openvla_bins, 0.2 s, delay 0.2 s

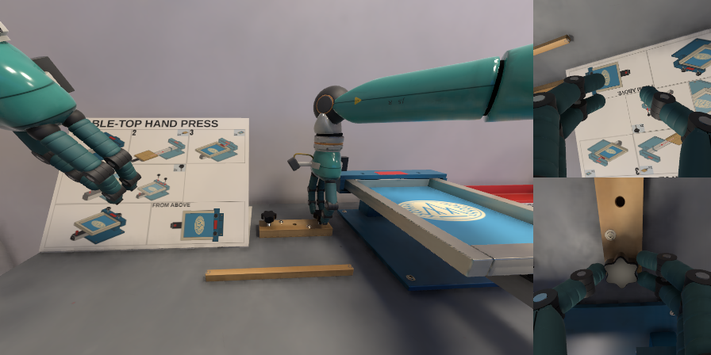R 128 82 420, -1 96 29, -5 -29 96, 30, tips 0 -25 146, 12 22 147, -12 22 146. L -210 9 231, 9 71 70, -95 -15 28, 34, tips 0 26 145, 12 -25 146, -12 -25 146. Base. Camera 1071, 0 -96 -29

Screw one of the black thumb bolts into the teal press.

128 122 126 128 128 128 22 128 131 127 128 125 127 128 125 127 128 128 128 128 128 128 69 128 128 128 128 128 128 128 128 128 128 128 128
